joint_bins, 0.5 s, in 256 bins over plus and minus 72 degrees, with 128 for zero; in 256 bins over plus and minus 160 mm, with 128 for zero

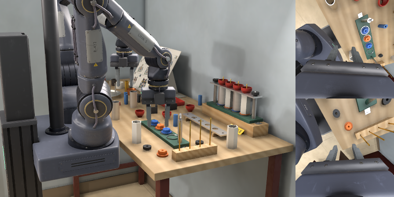R joints 11 -6 10 136 -25 52 -57, 265 -250 141, 0 0 -100, 95 -31 0, 48. L joints -91 8 -55 124 -11 64 103, 271 88 207, 0 1 -100, 88 -48 0, 44. Torso joints 506. Base. Camera -245 -1334 549, 39 89 -26, 92 -40 0

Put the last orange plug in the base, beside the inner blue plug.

123 166 126 129 98 100 144 111 128 128 128 128 128 128 128 102 128 128 128 128
